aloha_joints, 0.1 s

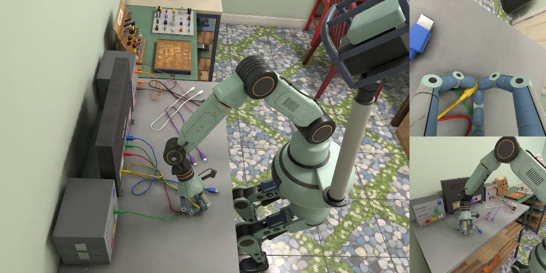R joints -18 32 99 -153 -59 102, 364 246 5, -40 34 -85, 26 93 25, 7, tips 0 -13 132, 8 4 131, -10 8 133. Torso joints 171. Base. Camera 481 932 1123, -9 -68 -73, -100 4 9
[-0.316, 0.561, 1.726, -2.662, -1.029, 1.772, 0.05, 0.000, -0.013, 0.132, 0.008, 0.004, 0.131, -0.010, 0.008, 0.133, 0.171, 0.000, 0.000, 0.000]

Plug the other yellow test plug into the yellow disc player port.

[-0.334, 0.548, 1.747, -2.655, -1.017, 1.782, 0.00, 0.000, -0.008, 0.129, 0.003, 0.002, 0.128, -0.003, 0.002, 0.127, 0.171, 0.000, 0.000, 0.000]
